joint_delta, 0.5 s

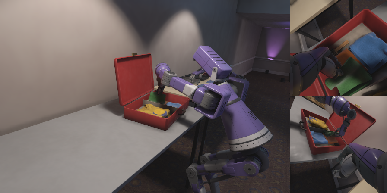R joints 128 84 -67 103 118 -78 -32, 471 -328 183, 5 7 -100, 57 81 8, 30, tips 15 24 124, 21 69 125, 4 69 125, -12 70 122. L joints 138 4 -95 52 102 -92 -28, 600 18 104, -15 56 -82, -21 79 58, 1, tips 16 -34 125, 22 -52 126, 4 -50 126, -13 -47 122. Torso joints 252. Base. Camera -375 1321 604, 62 -72 -31, -74 -67 9

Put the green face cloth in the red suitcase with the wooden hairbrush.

R500500500500500500500501t500500501i500500501m500500500r500500500 L491489506485497514497499t506453473i495531483m501515491r500500500 B500500500
